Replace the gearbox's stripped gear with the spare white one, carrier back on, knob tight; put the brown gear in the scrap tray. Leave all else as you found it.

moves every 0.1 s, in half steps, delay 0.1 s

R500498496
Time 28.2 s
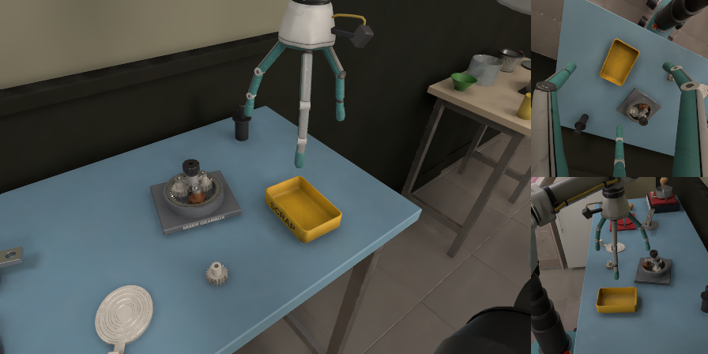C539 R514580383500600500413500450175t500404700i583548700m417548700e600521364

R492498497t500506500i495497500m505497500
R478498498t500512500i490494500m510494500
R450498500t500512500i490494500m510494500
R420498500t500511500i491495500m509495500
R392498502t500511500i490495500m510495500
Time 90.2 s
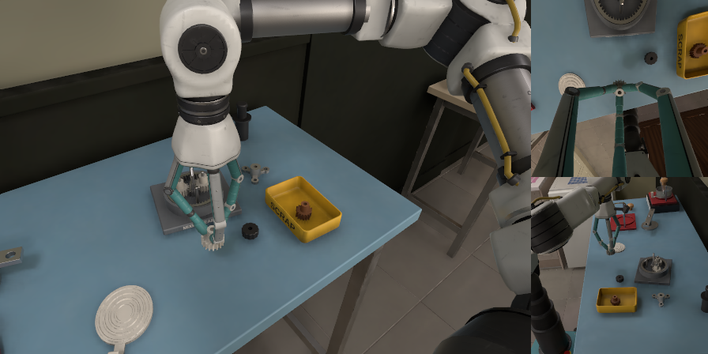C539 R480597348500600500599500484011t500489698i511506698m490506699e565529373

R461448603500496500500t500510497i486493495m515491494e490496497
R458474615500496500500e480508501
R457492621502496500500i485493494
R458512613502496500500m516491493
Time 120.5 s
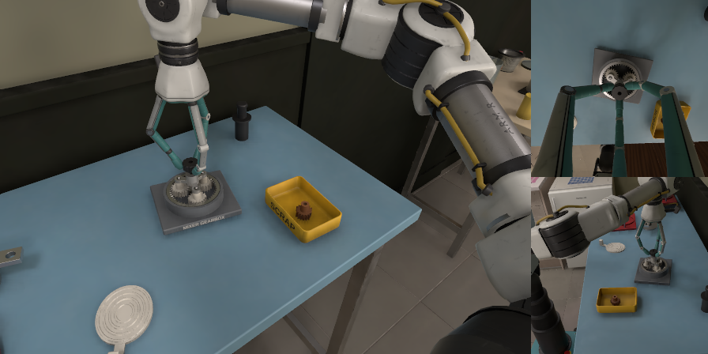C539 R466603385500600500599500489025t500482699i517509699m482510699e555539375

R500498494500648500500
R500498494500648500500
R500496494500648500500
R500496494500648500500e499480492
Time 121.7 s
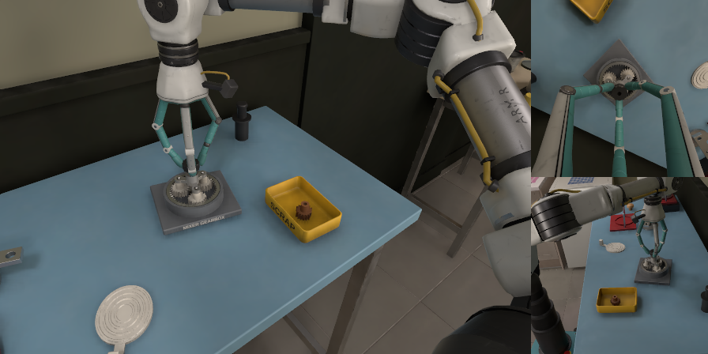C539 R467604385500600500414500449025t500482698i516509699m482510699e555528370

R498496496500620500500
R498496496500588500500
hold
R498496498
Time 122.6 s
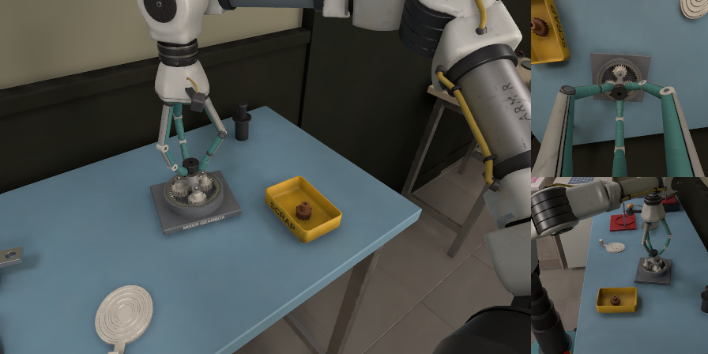C539 R467604385500600499400500506026t500481699i516509699m482511699e554526369

R498496498502502500500t500499500i501501500m499500500
R500498498502494500500t500499500i501501500m499501500
R500498498500470500500t500499499i501502499m498501499
R500498498500444500500t500498499i501502499m498502499
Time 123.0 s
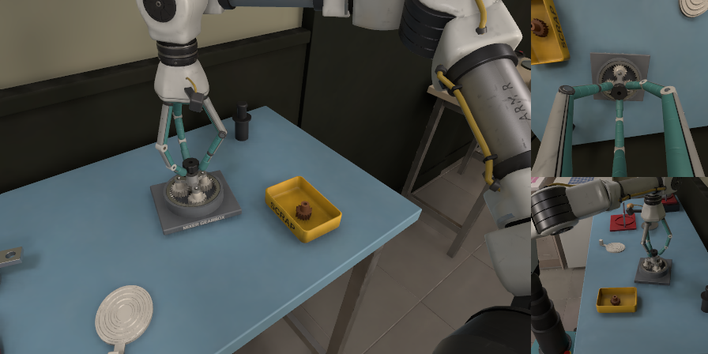C539 R466603385500600500400500502030t500478699i518510699m480512700e554526369

R500498498500410500500t500498500i502502500
R500500496500382500500i502501500m499501500e505522512
R500498496500364500500t500498501i503501501
R500498496500356500500m499500501
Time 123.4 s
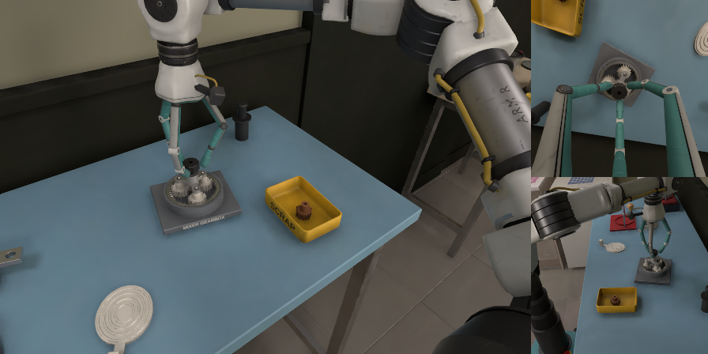C539 R467603385500600500421500439036t500476699i521512699m479513699e555529371

R500498496500354500500t500498500
R500498498502352500500t500499500
R500498496502352500500
R500498496500352500500e501518508
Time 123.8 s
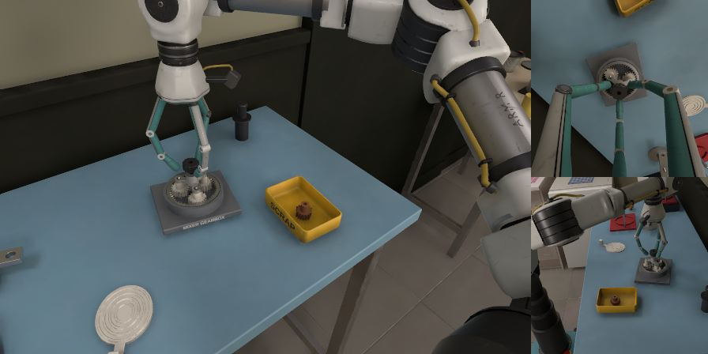C539 R466603385500600500492500400038t500474699i522512699m478513700e555533373

R500498496500352500500
R500498498500352500500
R498498496500352500500
R498498496502352500500
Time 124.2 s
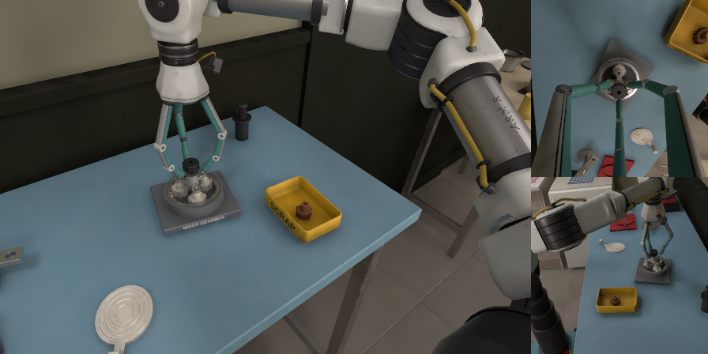C539 R467603385500600500560500420038t500474699i522513699m478513700e555536374

R498498496502352500500
R500496496500352500500
R500498498500352500500
R500498498500352500500e498518506
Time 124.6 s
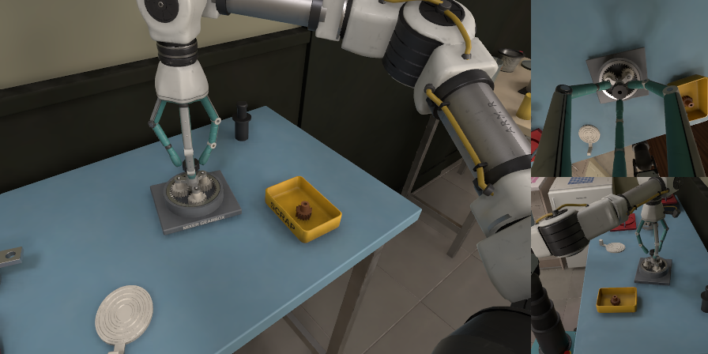C539 R466603385500600500600500501038t500474699i522513699m478513700e555540375

R498498498500352500500
R500498496500352500500
R500498496500352500500
R500498496500352500500
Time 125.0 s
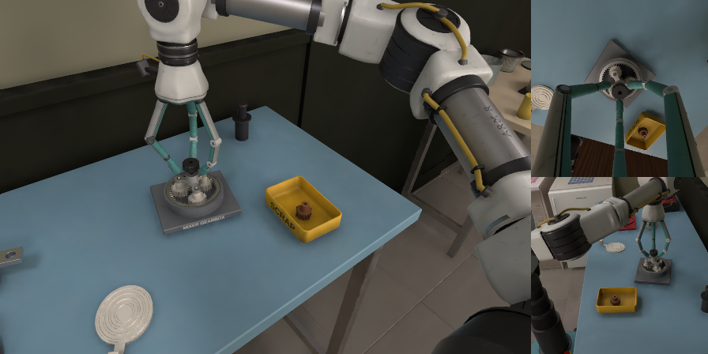C539 R466604385500600500574500567038t500474699i522513699m478513700e554542376

R500498496500352500500e502512504
R500498496500352500500
R500496498500352500500
R500498498500352500500
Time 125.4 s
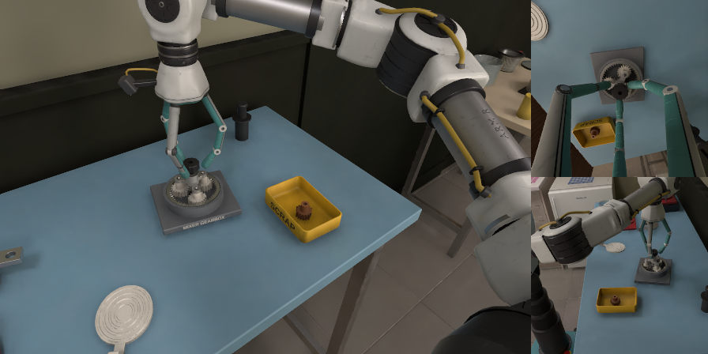C539 R467603385500600500490500600038t500474699i522513699m478513700e554544377

R498498498500352500500
R498498496500356500500
R500498496500372500500
R500496496500396500500t500502500i498499500m503498500
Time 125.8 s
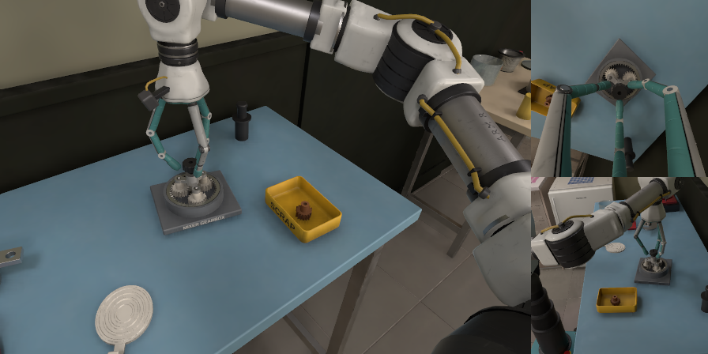C539 R466603385500600500429500570038t500474699i522513699m478513700e554547377

R500498496500432500500t500504500i496497500m505497500
Rt500504500m505497500
R500498496500510500500t500504500i497498500
R500498496502548500500t500502500i496498499m504497499e500490498
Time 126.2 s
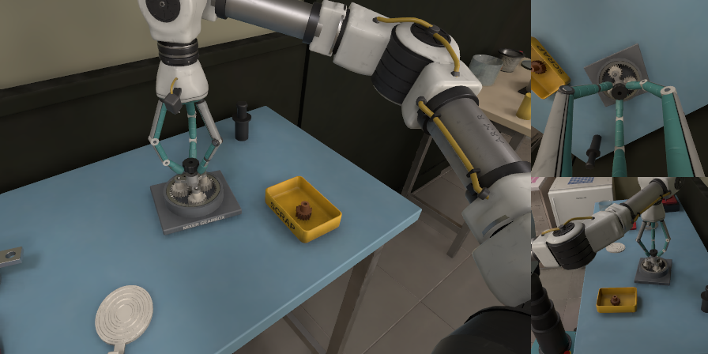C539 R467603385500600499414500551029t500479699i518510700m482511700e554547377

R500498496502590500500t500506498i491495497m510494496
R500498496500618500500t500508497i487493495m514491494
R500498496500638500500m513492495
R500496496500644500500t500508497i487493495m514492495
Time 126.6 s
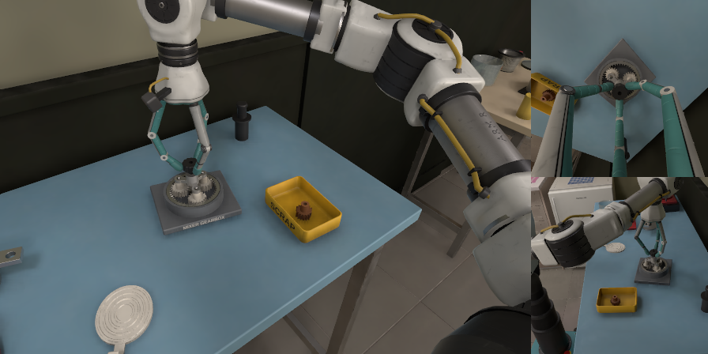C539 R467604385500600500453500588026t500481698i517509699m483510699e554546377

R500496496500648500500t500509497i485492494m515491494
R500496496500648500500t500511497i483491494m517490494e502484496
R500496496500648500500i482490493m518489493
R500496496500648500500
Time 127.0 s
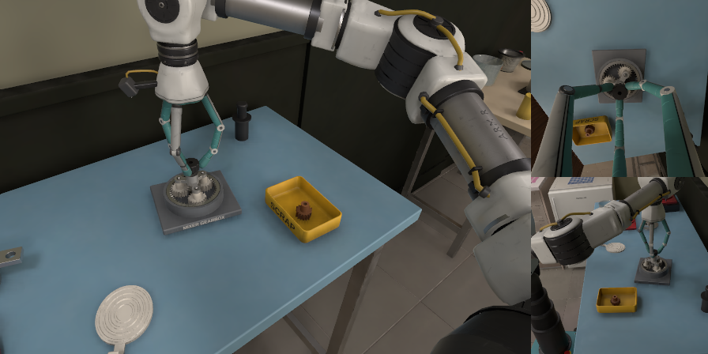C539 R467604385500600500542500591025t500481698i517509699m484510699e554543376

R500496496500648500500
R500496496500648500500
R500496496500648500500
R500496496502648500500
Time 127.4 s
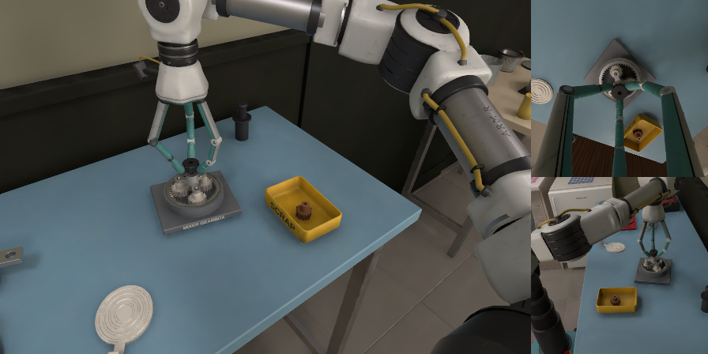C539 R467604385500600499592500540025t500481698i517509699m484510699e555541376

R500496496502648500500e500482494
R500496496500648500500
R500496496500648500500
R500496496500648500500
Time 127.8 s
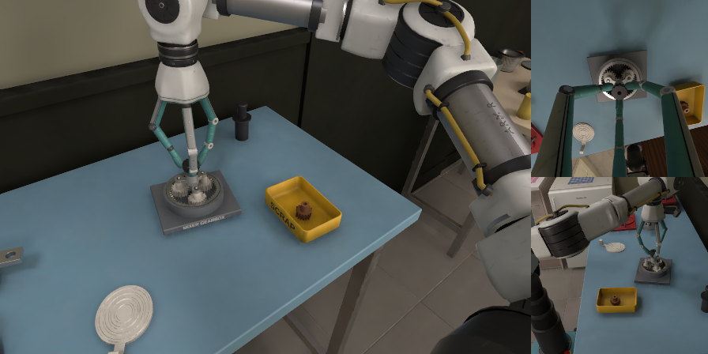C539 R467604385500600500591500459025t500481698i517509699m484509699e555538375

R500496496500648500500t500512496i482492493e499478492
R498496496500648500500
R498496496500648500500
R500498496500648500500
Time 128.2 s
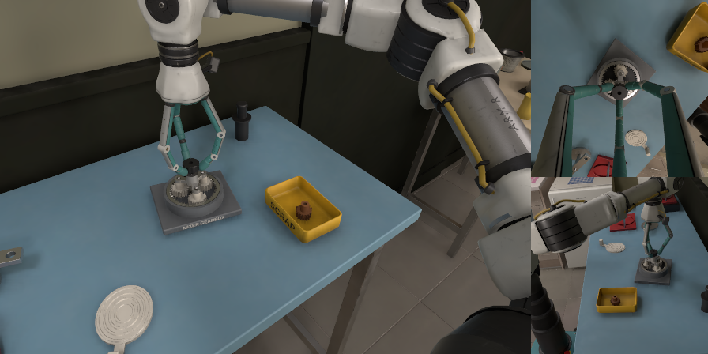C539 R467604385500600500521500402025t500481698i517509699m483509699e555535373

R500496496500648500500
R500496496500648500500
R500496496500650500500
R498496496500650500500e497476488
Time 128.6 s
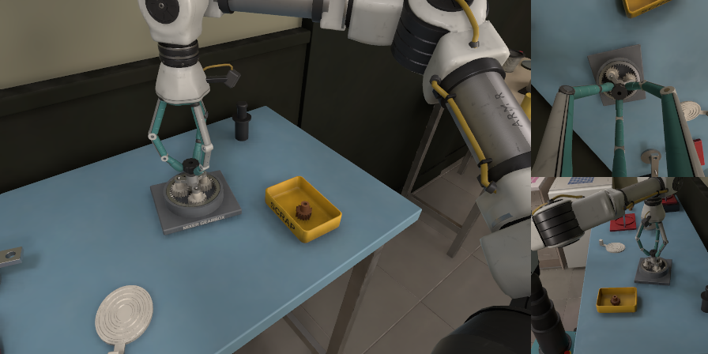C539 R467604385500600500442500419025t500481698i516509698m483509699e555532372

R500496496500648500500
R500496496500644500500
R500496496500628500500
R500496496500606500500
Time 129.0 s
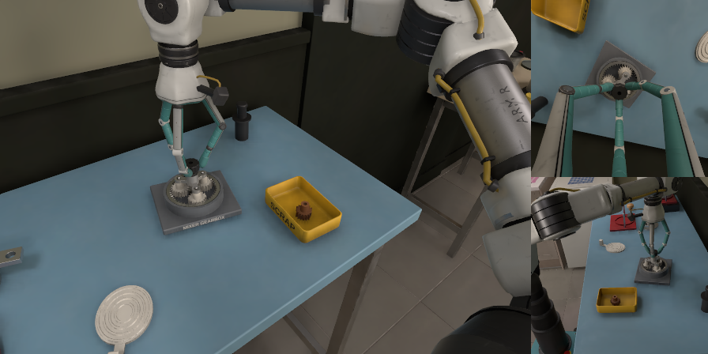C539 R467604385500600500403500475025t500481698i516509698m483509699e555527370

R498496496500568500500
R500496496500536500500t500507498i489494496m513494496
hold
hold
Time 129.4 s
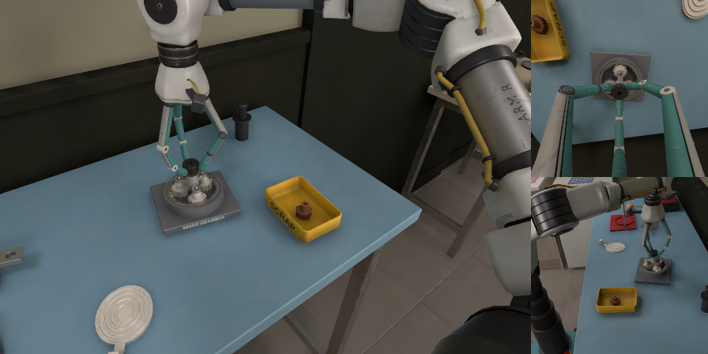C539 R467604385500600500400500505026t500481698i517509699m483510699e555526369

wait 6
R500496496500502500500t500504499i494497498m507497498
R500496496500504500500t500499500i500500501m500500501
R500496496500502500500i501500500m499500500
R500496496500494500500t500498500i501501500m499501500
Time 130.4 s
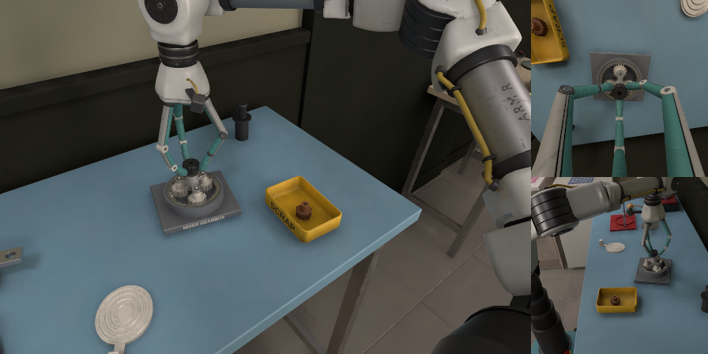C539 R467604385500600500400500506028t500479698i518510699m482510700e555526369

R500496496500472500500t500498500i502501499m499501499
R500498496500446500500t500497500m498501500
R500498496500410500500t500499500i502501500m498501500
R498498498500382500500t500499500i502501500m497502500e501520510
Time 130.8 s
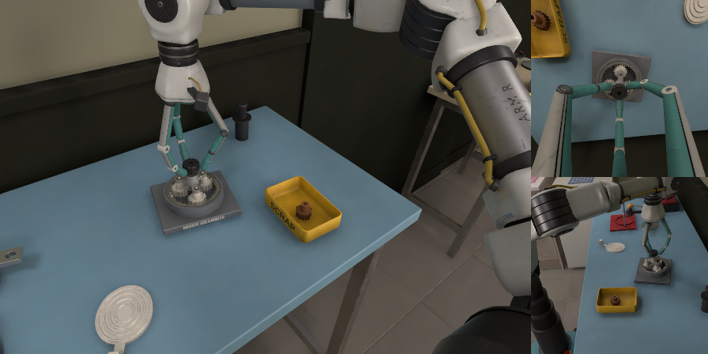C539 R467604385500600500402500481034t500476698i520511698m479512700e555528370

R498498498502364500500t500499501i502502501
R500498496502356500500t500498501i502502501
R500498496502352500500
R500498496500352500500t500499500
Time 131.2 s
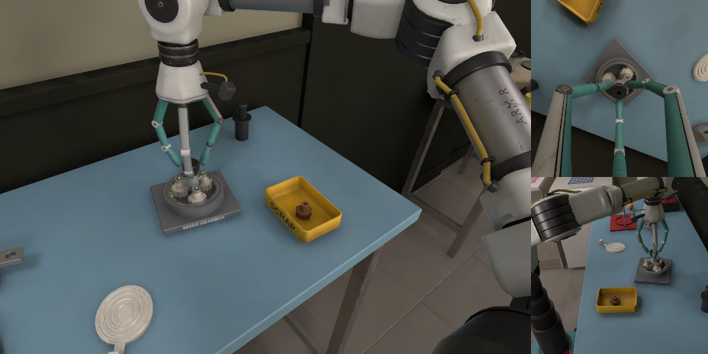C539 R467604385500600500435500424038t500475699i522513699m477513700e555531372

R500498498500352500500i501500500
R500498498500352500500
R500498498502352500500
R500498496502352500500e499520508
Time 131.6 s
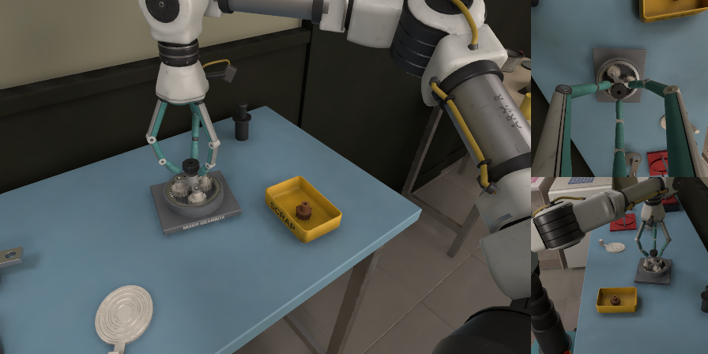C539 R467604385500600499512499401039t500474699i523513700m477513700e555535374

R498498496502352500500
R500498496500352500500
R498496496500352500500
R500498496500352500500
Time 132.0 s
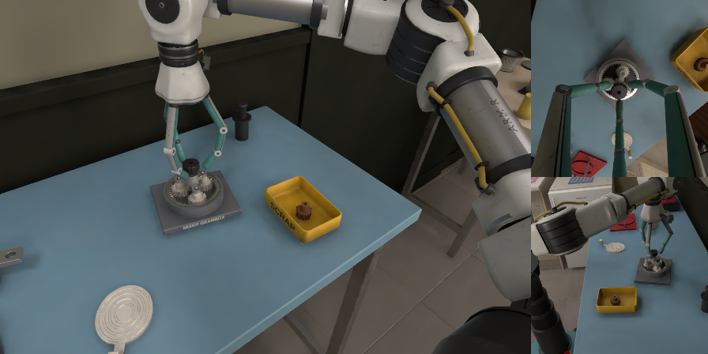C539 R467604385500600500587500451039t500474699i523513700m477513700e555538375

R500498496502352500500e496518506
R500498496502352500500
R500498496500352500500
R500498496500352500500
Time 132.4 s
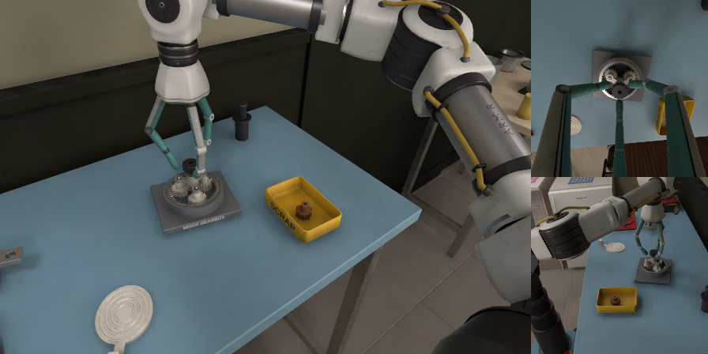C539 R467604385500600500598500521039t500474699i523513700m477513700e555541376

R498498498500352500500e498514504
R498498498500352500500
R500498496500352500500
R500498496500352500500
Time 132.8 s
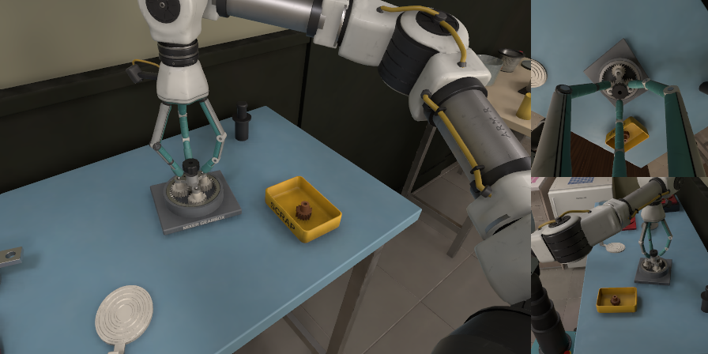C539 R467604385500600500541500591039t500474699i523513700m477513700e554543376

R500498498500352500500
R500496498500352500500
R500498496500352500500
R500498496502356500500e498508502
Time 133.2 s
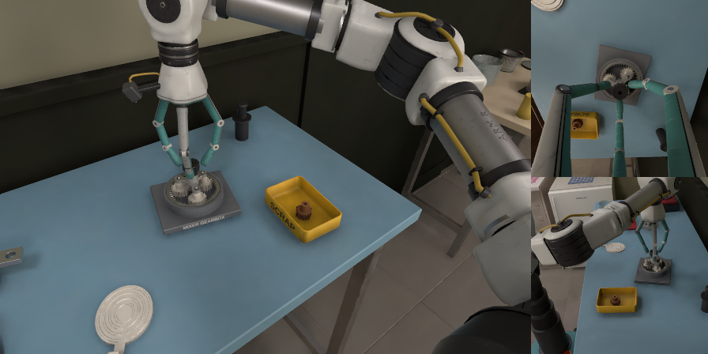C539 R467604385500600500460500592039t500474699i523513700m477513700e554546377

R498498496500374500500
R498496496500398500500t500502500i497499500m503498500
R498496496500432500500t500504500i496498500m504497500
R500498498t500504500i496498500m504497500
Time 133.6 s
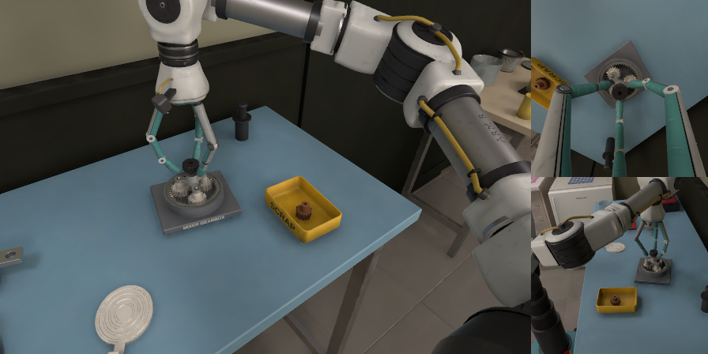C539 R466604385500600500414500551034t500476699i520512699m480512700e554547377

R500498498500508500500t500504500i496498500m504498500
R500498498500548500500t500502500i497498499m504498499
R500498496500590500500t500505498i492495497m509495497
R500498496500620500500t500509497i487493495m513492495
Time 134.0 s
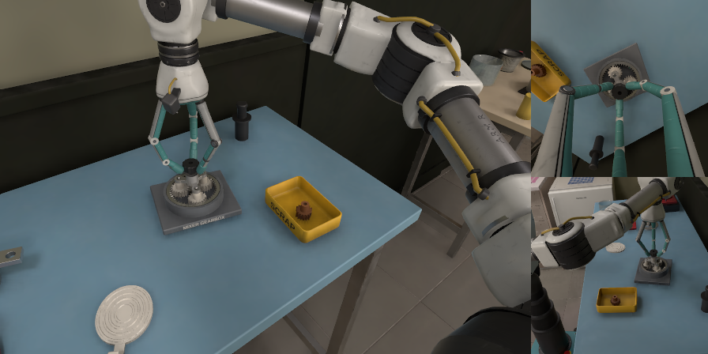C539 R467604385500600500419500559028t500480699i518510699m482511700e554547377

R500498496500638500500
R500498496500644500500i487493496m513492495e504488498
R500498496500646500500t500509497i485492495m515491495
R500498496500648500500t500511497i483491494m517490494
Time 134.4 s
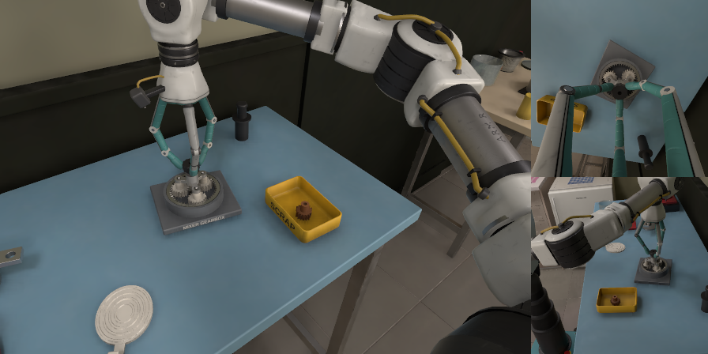C539 R466604385500600500492500600025t500481698i517509699m483510699e554545377

R500498496500648500500m518489494
R500496496500648500500i482491494e502486496
R500496496500648500500
R500496496500648500500
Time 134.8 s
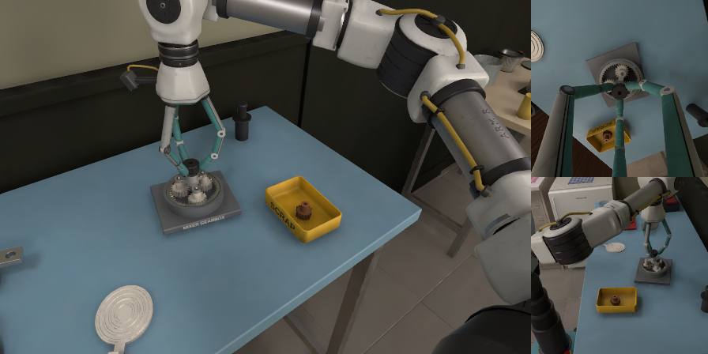C539 R467604385500600500560500580025t500481698i517509699m484510699e555543376

R500498496500648500500
R500498496500648500500
R500498496500648500500e504480494
R500498494500648500500
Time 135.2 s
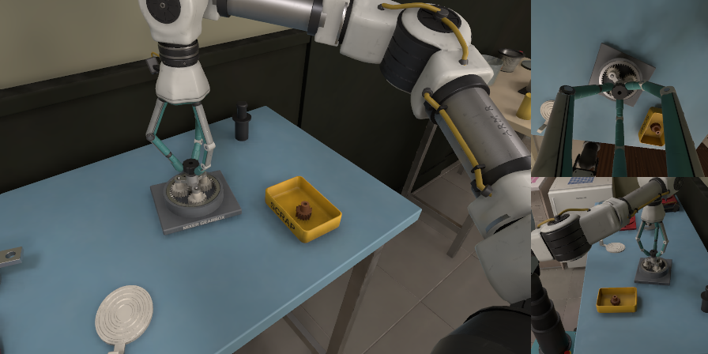C539 R467604385500600500600500499025t500481698i517509699m484510699e555540376

R500498494500648500500
R500498496500648500500
R500498496500648500500t500512496i482493493m516490493
R500498496500648500500
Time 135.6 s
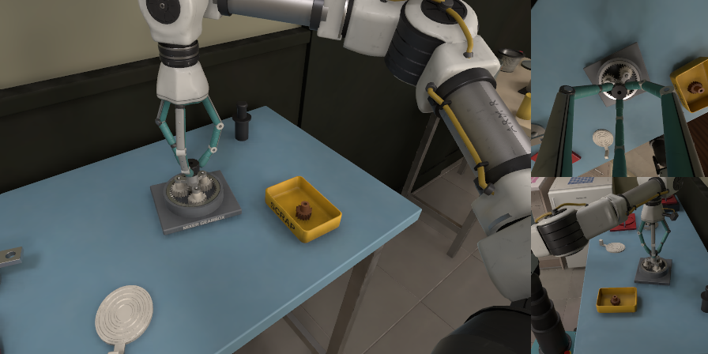C539 R467604385500600500574500433025t500481698i517508699m484509699e555537374

R500498496500648500500
R500496496500648500500e499482492
R498496496500650500500
R498496496500650500500
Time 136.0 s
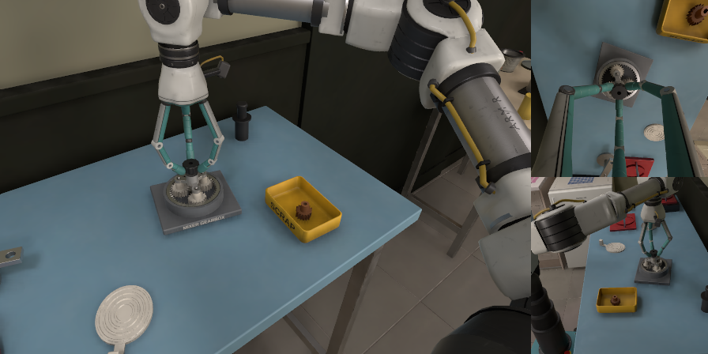C539 R467604385500600500501500400025t500481698i516509698m483509699e555534373

R500496496500648500500e499478490
R500498496500648500500
R500498496500648500500i484492494m518491493
R500498496500646500500
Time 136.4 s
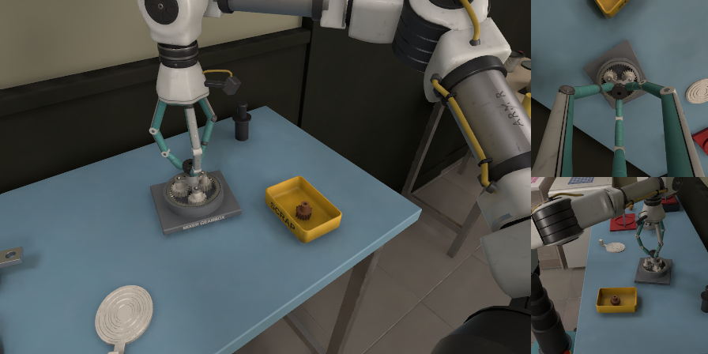C539 R467604385500600500420500440025t500481698i516509698m483509699e555530371

R500496496500628500500e499478488
R500496496500604500500
R500496496500568500500
hold
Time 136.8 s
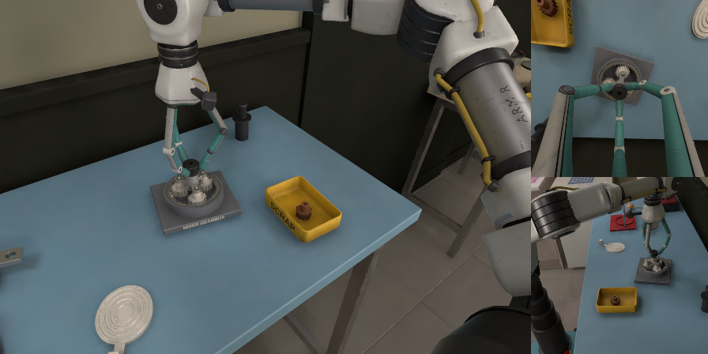C539 R467604385500600500400500499025t500481698i516509698m483510699e554526369

hold
hold
hold
hold
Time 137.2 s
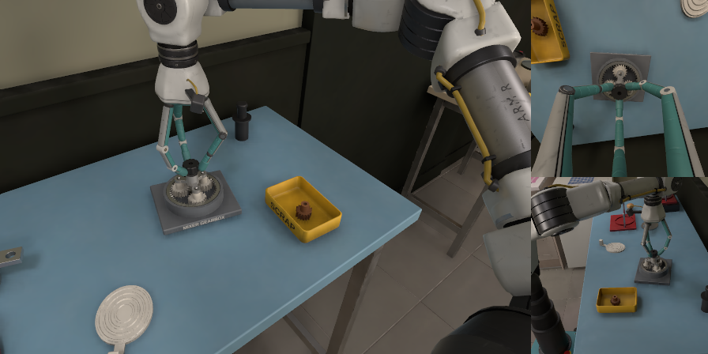C539 R467604385500600500400500505025t500481698i516509698m483510699e554526369

R500496496500502500500t500506499i492495498m510495497
R500496496500504500500t500499500i499500500m500500501
Ri501500500m499500500
R500498496500494500500t500499500i501501500m499501500
R500498496500472500500t500498499i501501499m499501499
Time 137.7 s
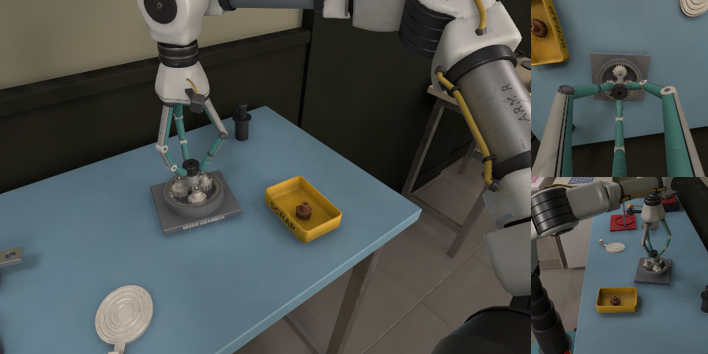C539 R467604385500600500400500506029t500479698i518510699m481511700e555526369

R500498496500444500500t500497500i502501500m498501500
R500498498500410500500t500498500i502501500
R498498498500382500500i502501501m498501500
R498498498500364500500t500498501i503501501
